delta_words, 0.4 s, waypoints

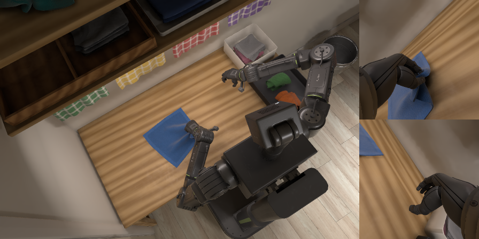R 131 1340 724, -3 100 2, -81 -4 58, 41, tips 12 12 104, 18 66 105, 3 66 105, -10 67 102, -23 68 92. L -61 1427 503, -4 100 6, 58 7 -81, 3, tips 14 -35 103, 18 -51 105, 3 -51 104, -11 -46 102, -24 -47 92. Base. Camera 2288, -9 93 36, 100 10 0

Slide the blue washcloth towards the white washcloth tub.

R right 2 away 7 cw 1t500500500i500500500m500500500r500500500l500500500 L right 35 away 22 cw 4 close 3t501491497i499508498m500502499r500500500l500499500 B500500500
